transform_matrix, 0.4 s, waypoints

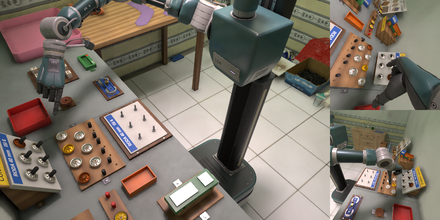R 654 -186 192, 31 -12 -94, 33 95 -1, 72, tips 15 -12 123, 15 105 124, 6 44 74, -10 40 66, -21 39 60. Base. Camera 680 524 765, -37 -59 -71, -84 54 0
matrix: -0.892 0.327 0.312 0.654 0.305 0.945 -0.116 -0.186 -0.333 -0.009 -0.943 0.192; gripper: 0.072; thumb: 0.015 -0.012 0.123; index: 0.015 0.105 0.124; middle: 0.006 0.044 0.074; ring: -0.010 0.040 0.066; little: -0.021 0.039 0.060
base: 0.000 0.000 0.000

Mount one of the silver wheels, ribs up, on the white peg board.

matrix: -0.884 0.333 0.329 0.667 0.313 0.943 -0.113 -0.186 -0.348 0.004 -0.937 0.135; gripper: 0.049; thumb: 0.015 0.004 0.124; index: 0.015 0.090 0.125; middle: 0.006 0.044 0.075; ring: -0.009 0.040 0.066; little: -0.022 0.039 0.060
